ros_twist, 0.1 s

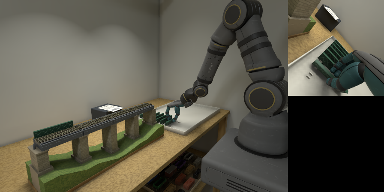R 446 -94 870, 15 0 -99, 99 0 15, 14, tips 13 26 104, 18 53 105, 4 53 106. Base. Camera 6 622 1181, 64 -74 -23, -76 -65 -1

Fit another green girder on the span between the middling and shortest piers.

twist: {linear: {x: 0.004, y: 0.000, z: -0.003}, angular: {x: 0.00, y: 0.00, z: 0.00}}
gripper: {position: 0.014}
thumb: {thumb_x: 0.000, thumb_y: 0.000, thumb_z: 0.000}
index: {index_x: 0.000, index_y: 0.000, index_z: 0.000}
middle: {middle_x: 0.000, middle_y: 0.000, middle_z: 0.000}
cmd_vel: {linear: {x: 0.000, y: 0.000}, angular: {z: 0.00}}
